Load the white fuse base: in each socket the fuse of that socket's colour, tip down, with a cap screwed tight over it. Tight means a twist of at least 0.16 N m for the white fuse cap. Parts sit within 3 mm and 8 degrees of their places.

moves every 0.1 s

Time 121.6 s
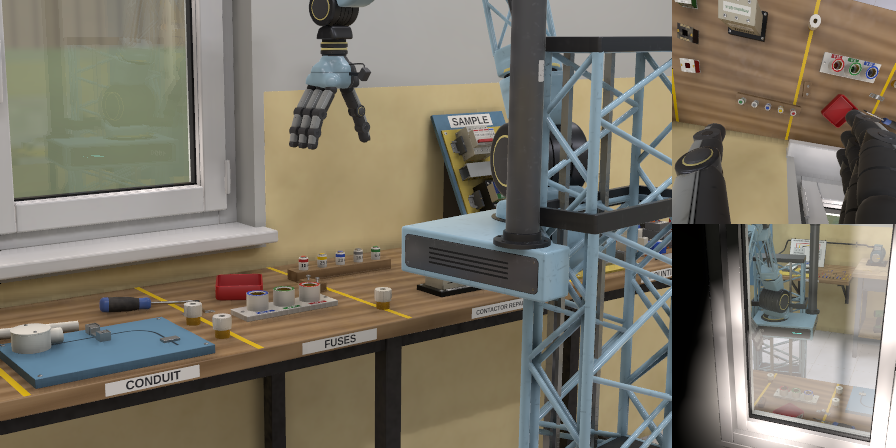C510 R501552808500600500426500433152t500408676i530590678m500590678r470590678e574434732

hold
Ri500503499r500503499
Ri500513494r500513494
Ri500520490r500520490
Ri500527483r500527483
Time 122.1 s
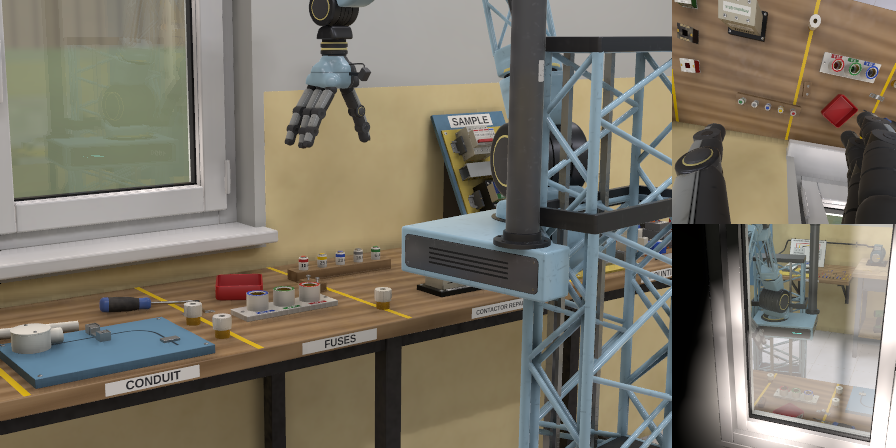C510 R501552808500600500426500433152t500408676i530606671m500590678r470606671e574434732

Ri500521485r500521485
Ri500513490r500513490
Ri500507494r500507494
hold
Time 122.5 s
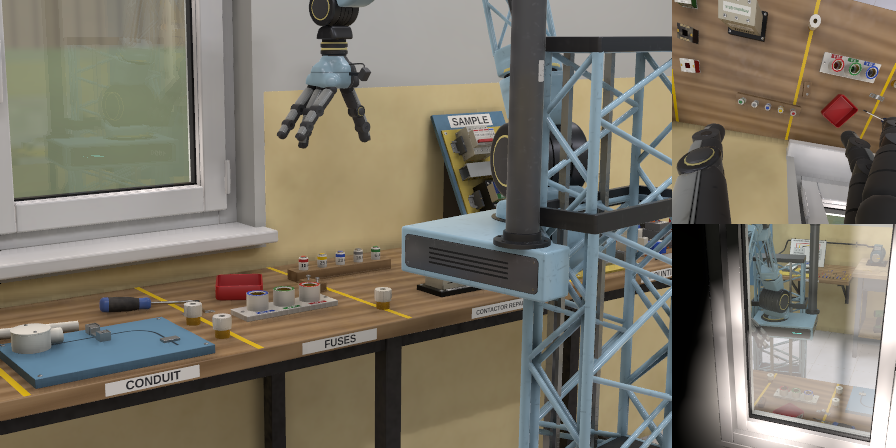C510 R501552808500600500426500433152t500407676i530624658m500590678r470624658e574434732

hold
R499503500t500504500m500497500
R498507501500499500500t500507500m500493500
R497510501500498500500t500510500m500490500
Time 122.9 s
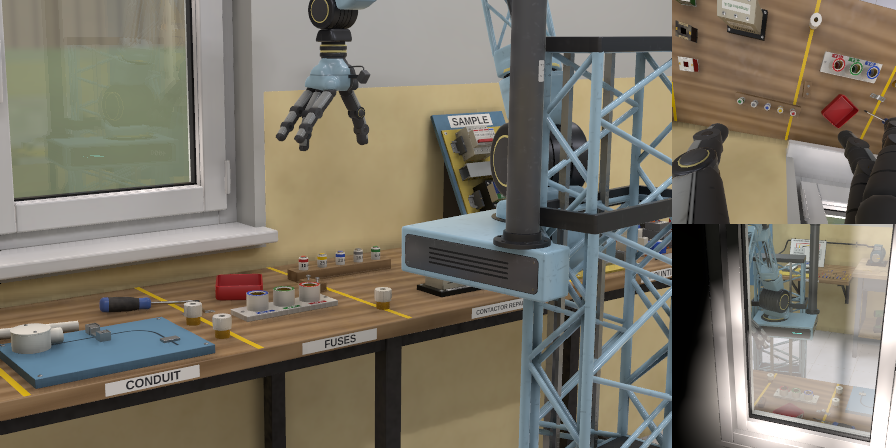C510 R501554808500600500427500432148t500413676i530625657m500584679r470625657e574434733

R496510501500498500500t500510499m500490499
R495513501500495500500t500509499m500490499
R494517502500490500500t500508500m500490500
R494521502500488500500t500507500m500490500
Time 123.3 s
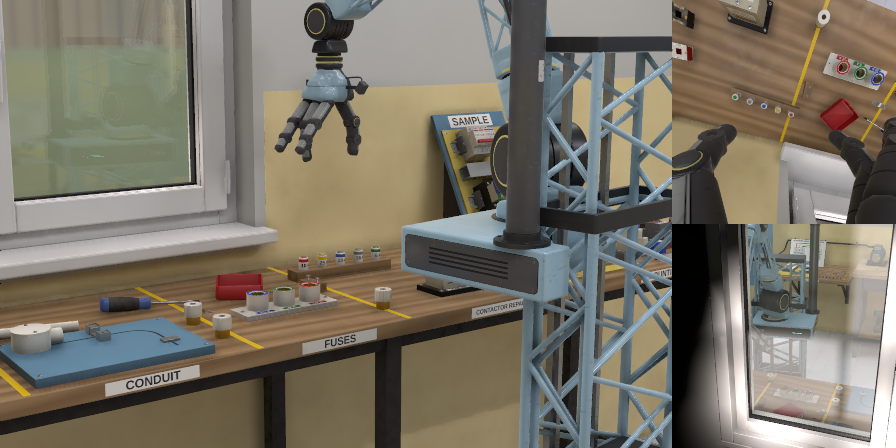C510 R499560809500600500434500425124t500424676i530625657m500571678r470625657e572436737

R493522502500487500500t500506500m500490500
R492522502500486500500t500507500m500489500
R492523502500485500500t500507500m500489500
R492524502500485501500t500508499m500489500
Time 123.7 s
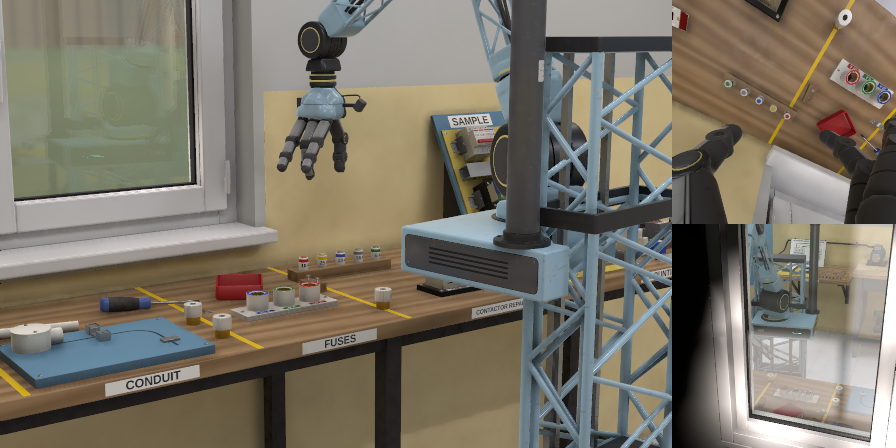C510 R495570809500600500452500412103t500431676i530625657m500558678r470625657e569439745

R493524502500485500500t500509500m500489500
R493524503500484500500t500509500m500489500
R492524503500484501500t500509500m500488500
R492524502500485501500t500509500m500488500
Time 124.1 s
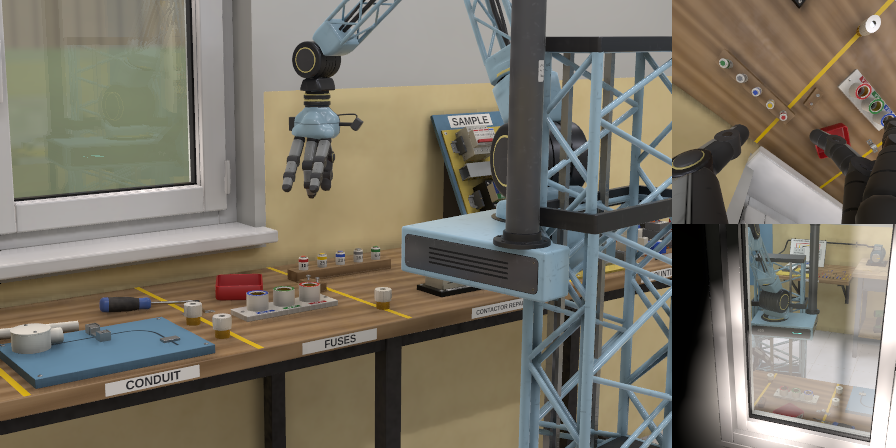C510 R492581811500600499474499403079t500441676i530625657m500544678r470625657e566444753

R493524502501484500500t500509500m500488500
R492524502501484500500t500509500m500489500
R492524502500485500500t500510500m500495500
R492523503500485501500t500511500m500496500
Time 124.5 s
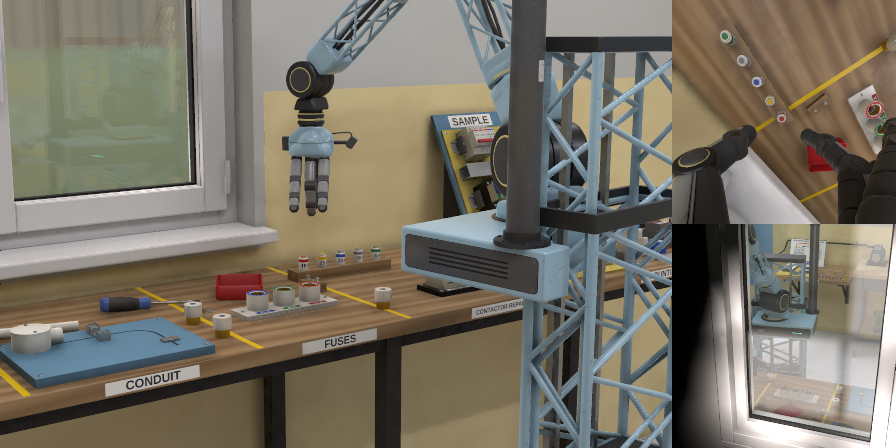C510 R488591812501600500497500400058t500452676i530625657m500533678r470625657e563449761

R492524503500484501500t500511500
R494523502500487500500t500512500m500498500
R494522502500491500500t500501500m500498500
R494520501500494501500t500506498i500497503m500489497r500497503
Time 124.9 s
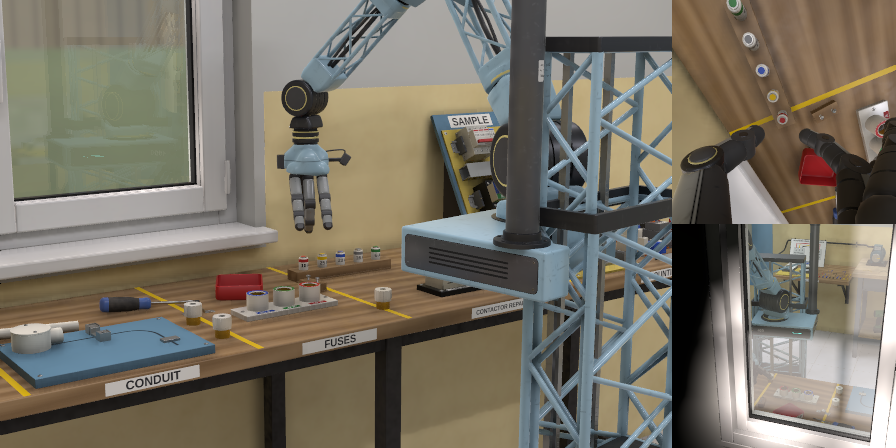C510 R485601813500600499515499401046t500461676i530625657m500530678r470625657e560455768

R495520501501495501500t500503500i500500501m500499500r500500501
R497517501501496500500t500505500m500502501
R498512500t500501500m500503501
R499507501t500506499i500498501m500492498r500498501
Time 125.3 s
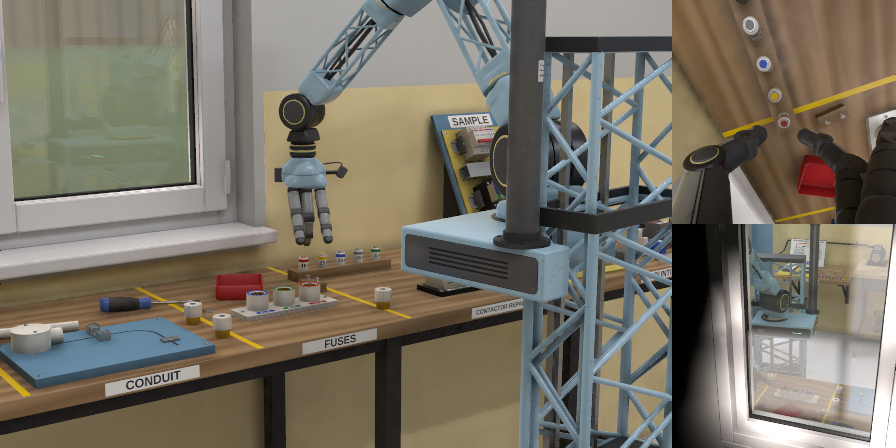C510 R484608813500600500520500402040t500465676i530624658m500528678r470624658e557459772

R500506501t500502500i500501499m500502500r500501499
R499506500i500503497r500503497
R499504500
R500502500
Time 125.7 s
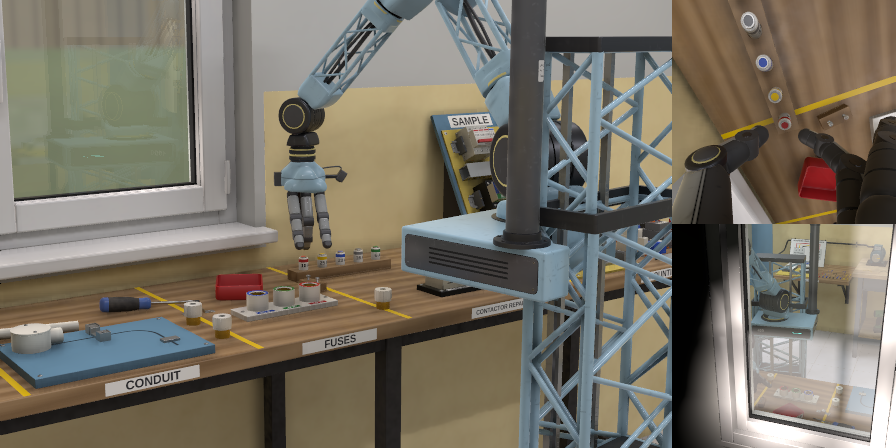C510 R484610813500600500520500402040t500467676i530622660m500530678r470622660e556461773

hold
hold
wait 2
R499507499t500502500i500503497m500498500r500503497
R499513498t500501500m500499500
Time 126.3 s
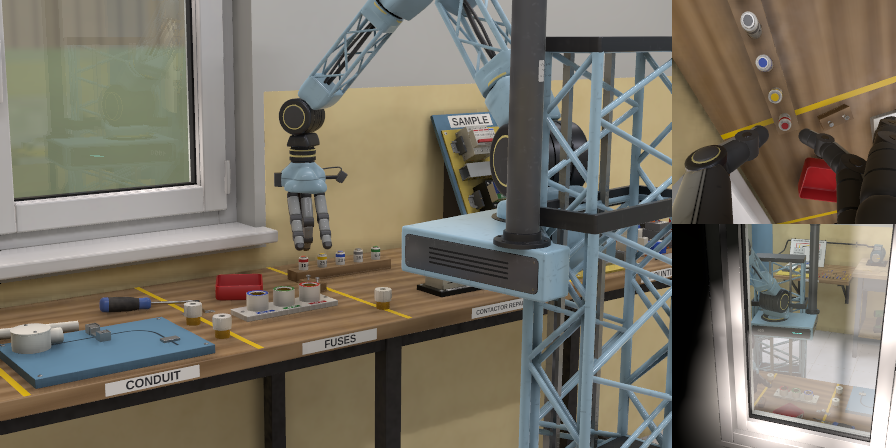C510 R484611813500600500520500402039t500467676i530622660m500530678r470622660e556461773

R499517499499500500500t500503499i500502498m500495499r500502498
R500517500t500501500i500503497m500499500r500503497
R500516500t500504500m500497500
R500512499m500497501
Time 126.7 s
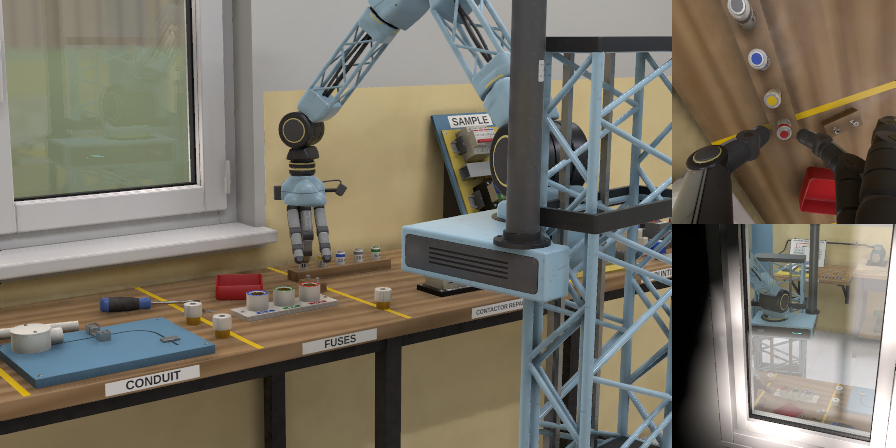C510 R483618813500600499520499402035t500469675i530621661m500527678r470621661e553465777

R500506499t500504500m500496500
Rt500504500m500496500
Rt500504500m500495500
R500500500t500504500
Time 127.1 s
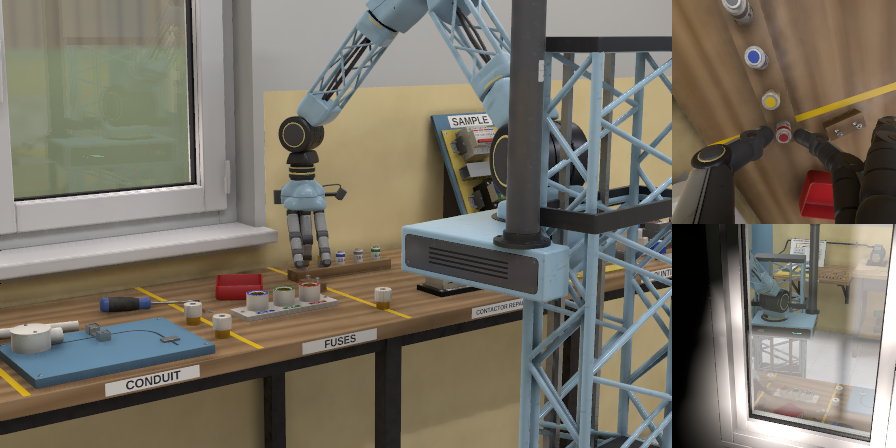C510 R483620813500600499520499402025t500474675i530621661m500523678r470621661e553466777

Rt500504500m500495500
Rt500504500m500495500
Rt500501500m500499500
Rt500502499i500503497m500495498r500503497
R500499500t500505498i500499500m500489496r500499500
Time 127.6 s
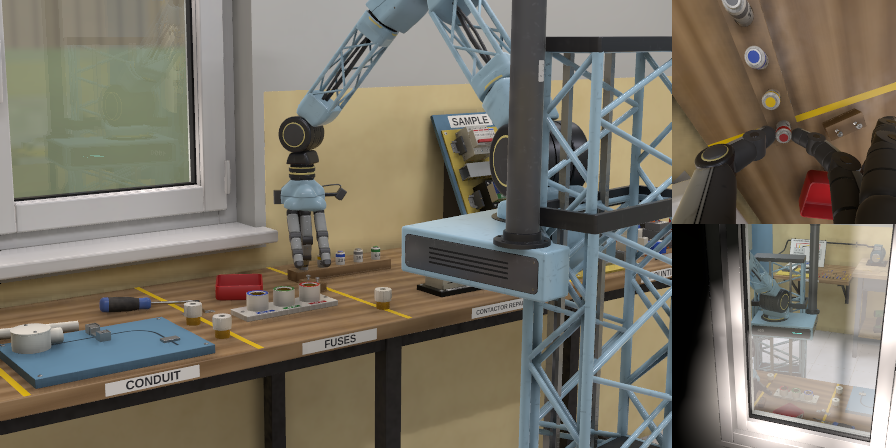C510 R483620813500600499520499402019t500477676i530620661m500519678r470620661e553466777

R500491500t500509497i500496503m500485494r500496504
R501480500i500494505m500487495r500494505
R501467497t500509497i500495503m500487495r500494504
R501460491i500497502r500494504
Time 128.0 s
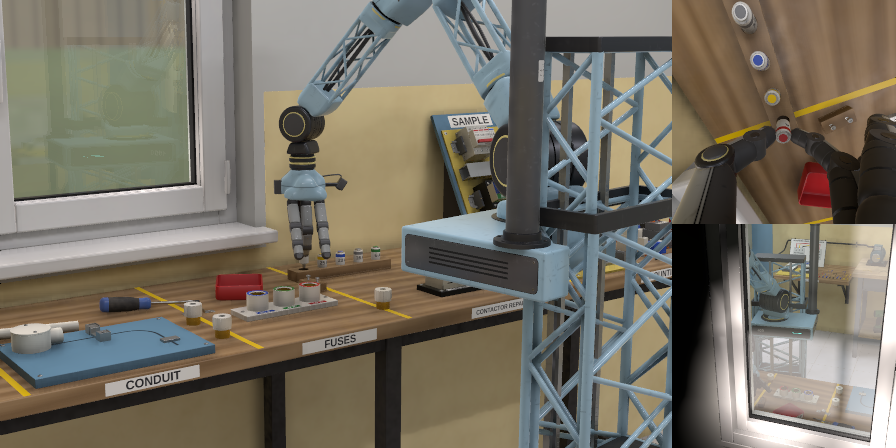C510 R484612812500600500520500402017t500478675i530611668m500518678r470613667e556462774

R501462477i500497502r500495504
R503471464i500493504r500493504
R504484454500499500500i500495503
R504494450i500496503
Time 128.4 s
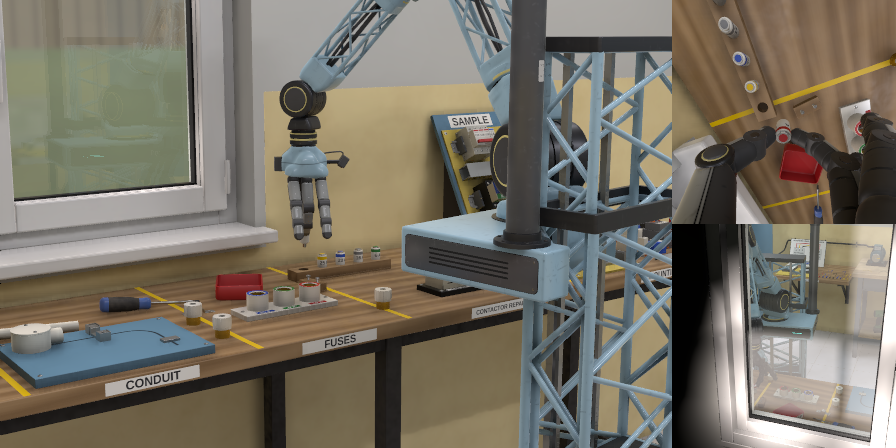C510 R485599798499600500520500402017t500478675i530605672m500518678r470605672e560451762

R504499449i500495502r500495502
R504500448499499499500i500498501r500495503
R504501448r500494503
R504502449499499500500i500497501r500495502
